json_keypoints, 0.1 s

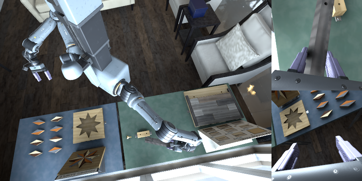R 294 -435 342, 35 45 -82, 56 -80 -20, 94. L 109 670 80, 21 -46 -86, -91 -41 0, 47. Base. Camera 301 523 1331, -31 -26 -91, -58 82 -4
{"right": {"points": [251.5, -489.8, 440.1, 261.7, -389.5, 353.5, 325.7, -480.9, 330.3]}, "left": {"points": [83.9, 724.9, 183.7, 78.4, 656.5, 79.8, 139.2, 683.5, 80.1]}, "base": [0.0, 0.0, 0.000]}

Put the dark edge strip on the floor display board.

{"right": {"points": [251.3, -490.2, 440.3, 261.4, -390.0, 353.6, 325.5, -481.4, 330.4]}, "left": {"points": [76.8, 679.1, 187.9, 75.7, 611.5, 84.7, 127.5, 634.3, 84.9]}, "base": [0.0, -0.1, 0.000]}
